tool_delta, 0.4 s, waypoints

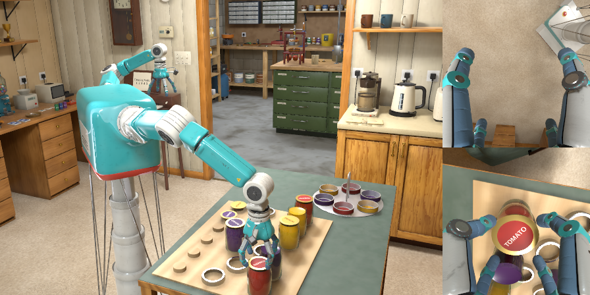R 88 683 1022, 0 100 0, -49 0 87, 71, tips 0 -42 123, 42 0 124, 0 42 123, -42 0 123. L -323 441 2196, 0 100 0, 44 0 -90, 126, tips 0 73 123, 73 0 123, 0 -73 123, -73 0 123. Base. Camera 1645, -1 33 95, 100 3 0

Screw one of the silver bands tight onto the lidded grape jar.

R526539468499501513510t500494500i506500500m500506500r494500500 L500500500 B500500500
